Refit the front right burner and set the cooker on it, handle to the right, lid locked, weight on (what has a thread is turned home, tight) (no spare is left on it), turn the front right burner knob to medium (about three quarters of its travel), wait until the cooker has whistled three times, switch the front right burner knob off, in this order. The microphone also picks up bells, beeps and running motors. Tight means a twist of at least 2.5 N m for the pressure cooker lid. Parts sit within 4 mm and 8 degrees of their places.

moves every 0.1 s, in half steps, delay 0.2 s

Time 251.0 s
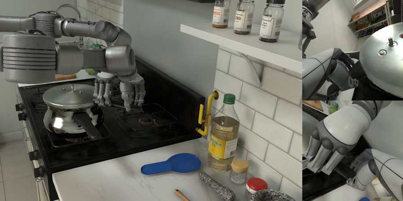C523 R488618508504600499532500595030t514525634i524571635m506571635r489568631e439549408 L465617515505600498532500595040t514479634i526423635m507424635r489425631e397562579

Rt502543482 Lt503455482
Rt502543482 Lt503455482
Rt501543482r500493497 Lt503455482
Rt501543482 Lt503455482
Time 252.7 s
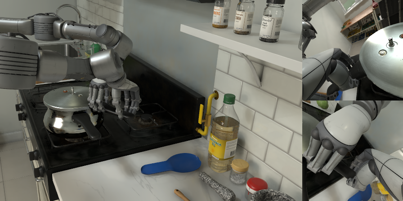C523 R483620497504600498550499587030t514525634i524571635m506571635r489568631e432547398 L462619509505600498550500587040t514479634i526423635m507424635r489425632e398563570

Rt500543482 Lt503455482
Rt500543482 Lt503455482
Rt500543482 Lt503455482
Rt500543482 L496490500500500500500t503455482
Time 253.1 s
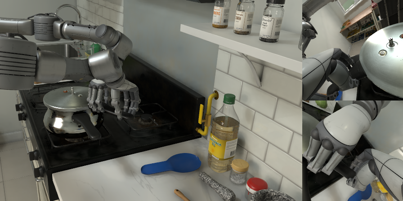C523 R483620497504600498550500586030t514525634i524571635m506571635r489568631e432547398 L462619509505600497550500587039t514479634i526423635m507424635r489425632e398563570

Rt500543482 Lt503455482
Rt500543482 Lt503455482
Rt500543482 Lt503455482e501490487
Rt499543482 L494492502t503455482
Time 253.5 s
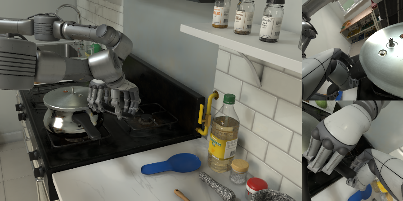C523 R483620497504600498550500586030t514525634i524571635m506571635r489568631e432547398 L462619509504600497550500586039t514479634i526423635m507424635r489425632e398563570

R494504499t499543482 L494494502t503455482e502488489
R493506500t499543482 L494496502t503455482e502490489
R494506499t499543482 L494494502t503455482e502492489
R496506500t499543482 L494494502t503455482e501496487
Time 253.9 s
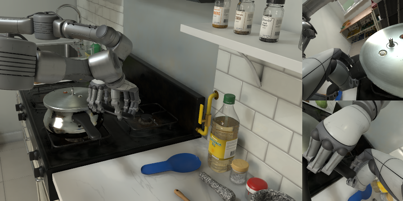C523 R483620497504600498550500586030t514525634i524571635m506571635r489568631e432547398 L461620509505600497550500586039t514479634i526423635m507424635r489425632e398560570

R496508500t499543482 L494496502t503455482e501500487
Rt499543482 L494496502t503455482e501500487
R496506500t499543482 L496498500t503454482
R494506499t499543482 L496498500t503454482
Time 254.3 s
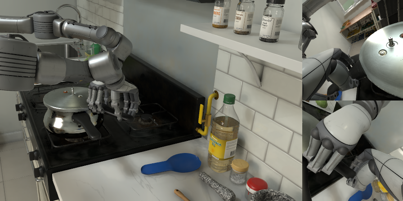C523 R483621497504600498550500586030t514525634i524571635m506571635r489568631e432548398 L461620509504600497550500586039t514479634i526423635m507424635r489425632e398560570

R494506499t499543482r499495499 L496500500t503454482
R496504500t499543482 Lt503454482
Rt498543482 Lt503454482m500514495
Rt498543482 Lt503454482
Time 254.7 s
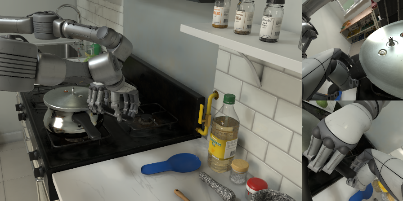C523 R483622497504600498550500586030t514525634i524571635m506571636r488567631e433548398 L461621509504600497550500586039t514480634i526424635m507424635r489425632e398560569

Rt498543482 Lt503454482
Rt498543482 Lt503454482
Rt498543482 Lt503454482
Rt498543482 Lt503454482i496525492
Rt498543482 Lt503454482
Rt498543482 Lt503454482r501507498
Rt497543482i498474489 Lt503454482
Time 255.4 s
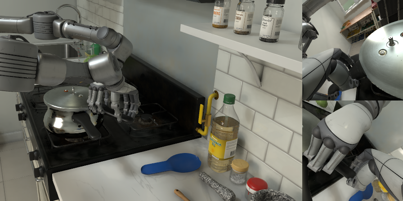C523 R483622497504600498550500586030t514525634i524571635m506571636r488567631e433548398 L461621509504600497551501586039t514480634i524424635m508424635r489425632e398560569

R494500499t497543482 L494496499t503454482
Rt497543482 Lt503454482
R493498497t497543482 L493494500t503454482
Rt497543482 Lt503454483
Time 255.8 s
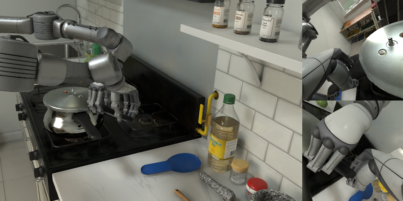C523 R483622497504600498550500586030t514525634i524571635m506571635r488567631e433548398 L461622509504600497551500586039t514479634i524424635m507424635r490425631e398561569

Rt497543482 L494492499t503454483
R494500499t497543482r501496499 Lt503454482
Rt497543482 Lt503454482
R494500499t497543482 Lt503454482
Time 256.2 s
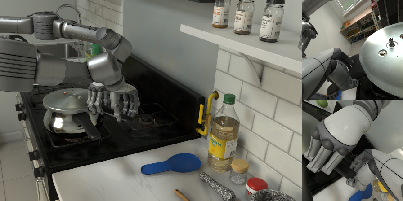C523 R483622497504600498550500586030t514525634i524571635m506571635r488567630e432548398 L461621509504600497551500586039t514480634i524424635m507424635r490425631e398561569

Rt496543482r500497499 Lt503454482
Rt496543482 Lt502454482
Rt496543482 Lt502454482i499525492
Rt496543482m500488495 Lt502454482
Rt496543482 L494492502t502454482
Rt496543482 L494492502t502454482
Rt496543482 Lt502454482
Rt496543482r500498500 Lt502454482
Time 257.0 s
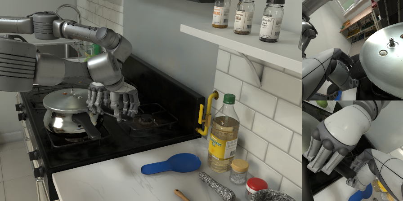C523 R483622497504600498550499586029t514525634i524571635m506571635r489567630e432548398 L461621508504600497550500586039t514480634i525424635m508424635r490425631e398561570

Rt496543482 L494494502t503454482
R496502500t496543482 Lt503454482
Rt495543482r500497500 L496496500t503454482
R497502499t495543482 L497498502t503454482m498514495r499507499
R498502501t495543482 L498496504t503454482
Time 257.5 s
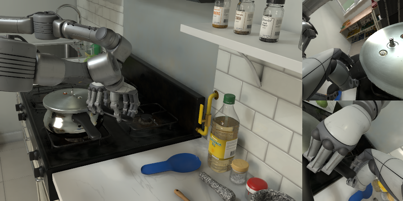C523 R483622497504600498550500586029t514525634i524571635m506571635r489567630e432548398 L461621508504600497550500586039t514480634i525424635m508424635r490425631e398561570

R501500502t495543482 L499496503t503454482
R504500502t495543482 L502496503t503454482r500508498
R504500502t495543482 L505496504t503454482
R503500501t495543482 Lt502455483
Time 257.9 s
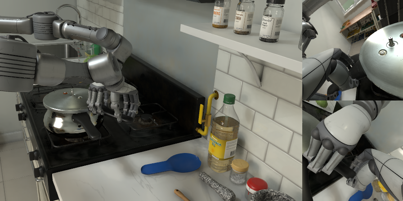C523 R483622497504600498550499586029t514525634i524571635m506571635r489567631e433548398 L462622509504600497550500586039t514479634i525423635m506424635r489425632e398561568

R503500501t495543482 L502496503t502455483m500515495
Rt495543482 Lt502455483
Rt495543482 Lt502455483
R494500499t494543482 L497496502t502455483
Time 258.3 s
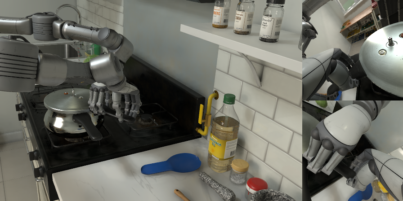C523 R484622497504600498550499586029t514525634i524571635m506571635r489567631e433548399 L462622509504600497550500587039t514479634i525423635m507424635r489425632e398561567

R493500497t494543482 L496496500t502455483
Rt494543482 L496496500t502455483
Rt494543482 Lt502454483
Rt494543482 Lt502454483
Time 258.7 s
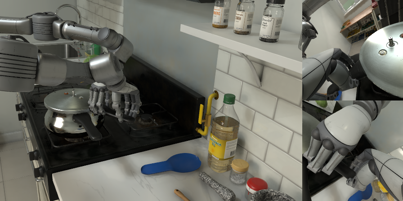C523 R484622497504600498550499586029t514525634i524571635m506571635r489567631e433548398 L462622509504600497550500587039t514479634i525423635m507424635r489425632e398561567

Rt494543482 Lt502454483
Rt494543482 Lt502454483
Rt494543482 Lt502454483
Rt494543482 Lt502454483
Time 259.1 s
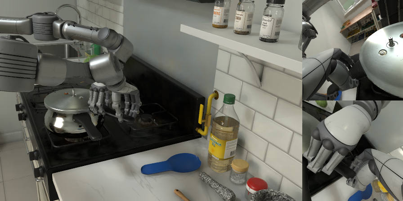C523 R484622497504600498550499586029t514525634i524571635m506571635r489567631e433548398 L462622509504600497550500586039t514479634i525423635m507424635r489425632e398561567

Rt494543482 Lt502454483
R496500500t494543482 Lt502454483
R496498500t494543482 L495496503t502454483
R494496502t495531490i499481494m500492497r500498500 L493500504t501467490i498518495m499510496r500505499
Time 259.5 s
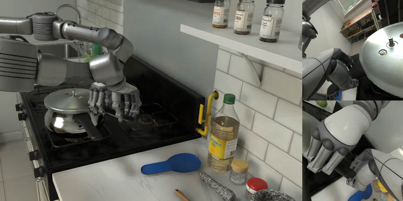C523 R484622497504600498550499586029t514525634i524571635m506571635r489567631e433548398 L462622509504600497550500586039t514479634i525423635m507424635r489425632e398561567

Rt498509498i500494498m500497499r500499500 Lt500490498i499505499m500503499r500502500
R496498500t500499500i499500500m500501500r500501500 Lt500501500i500499500m500499500r500499500
Ri499501500
Rm500501500r500501500 Lr500499500
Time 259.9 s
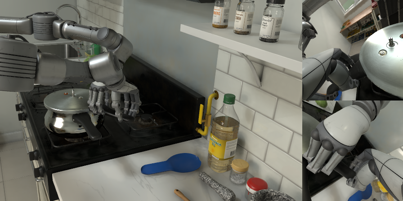C523 R484621497504600498550499586033t514523634i524572635m506573636r488568630e433548398 L462621509505600497550500586043t513481634i525421636m507422635r489424632e398561568

Rt500500499i500501500r500502500 Lt500501500i501500500m500499500
Rt500498500i500503500m500503500r500504500 Lt500503500i500497500m500497500r500497500
Rt499495500i500507500m500507500r500509501 Lt499505500i500493500m500493500r500492499
Rt499494500i500510499m500510499r500512501 L496498500t500502500i499493500r500491499
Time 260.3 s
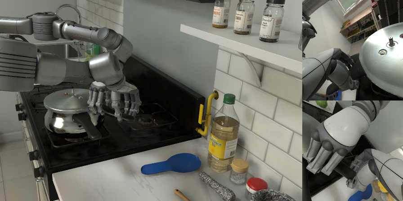C523 R484622497504600498550500586036t514522633i524574636m506574636r488570630e433548398 L462622509505600497550500586046t513482634i525420636m507421635r489422632e398561568

Rt499494500i500510500m500510500r500514501 Lt500499500i500498500m499498500r500496500
Ri501506500m500506500r500509500 Li500502500
Rt500499500 Lt500498500
L494490502
